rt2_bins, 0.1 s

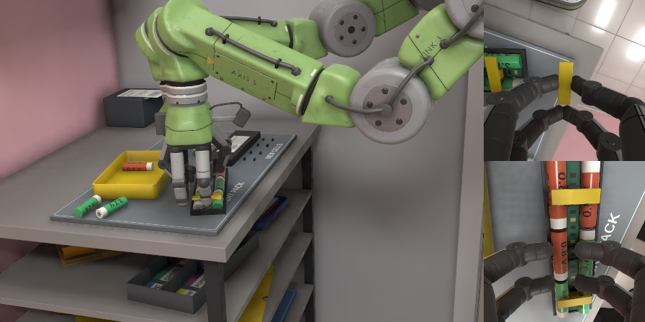R 443 -6 39, -17 -4 -98, -96 -22 17, 18, tips 19 -17 130, 18 17 130, -18 17 131, -18 -17 130. L 409 142 62, 0 0 -100, -23 97 0, 6, tips 18 11 145, 18 -11 146, -18 -5 145, -18 3 145. Base. Camera 117 1002 425, 23 -92 -32, -97 -23 -5

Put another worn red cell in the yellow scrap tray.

0 129 129 125 128 128 128 218 128 128 128 128 128 128 128 128 128 128 128 128 128 128 128 128 128 128 255 128 128 128 128 128 128 128 128 128 128 128 128 128 128 128
